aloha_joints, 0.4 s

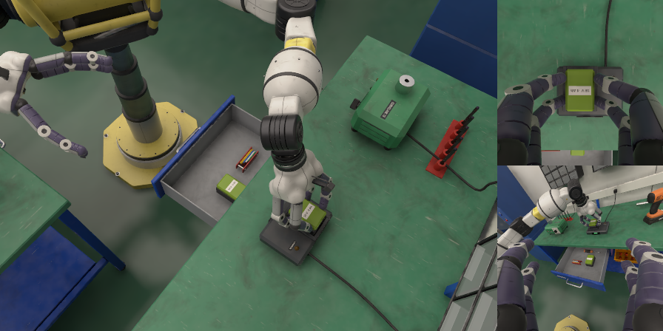R joints 76 52 -42 127 -89 57 -55, 624 -99 524, 43 82 -37, 76 -55 -34, 202, tips 29 -117 235, 29 116 235, -29 116 235, -29 -116 235. L joints 98 25 -88 60 -107 89 -24, 1004 367 256, 32 20 -93, 52 -85 0, 60, tips 29 42 234, 29 -43 234, -29 -45 234, -29 44 235. Torso joints 512. Camera 1310 22 1327, -42 20 -88, 38 92 3
[1.711, 0.441, -1.536, 1.049, -1.864, 1.553, -0.425, 0.30, 0.029, 0.042, 0.234, 0.029, -0.043, 0.234, -0.029, -0.045, 0.234, -0.029, 0.044, 0.235, 1.322, 0.903, -0.734, 2.214, -1.558, 1.003, -0.962, 1.00, 0.029, -0.117, 0.235, 0.029, 0.116, 0.235, -0.029, 0.116, 0.235, -0.029, -0.116, 0.235, 0.512]

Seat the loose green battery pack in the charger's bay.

[1.709, 0.442, -1.536, 1.052, -1.864, 1.551, -0.424, 0.22, 0.029, 0.023, 0.229, 0.029, -0.015, 0.226, -0.029, -0.016, 0.226, -0.029, 0.015, 0.226, 1.322, 0.903, -0.734, 2.214, -1.559, 1.003, -0.962, 1.00, 0.029, -0.117, 0.235, 0.029, 0.116, 0.235, -0.029, 0.116, 0.235, -0.029, -0.116, 0.235, 0.512]
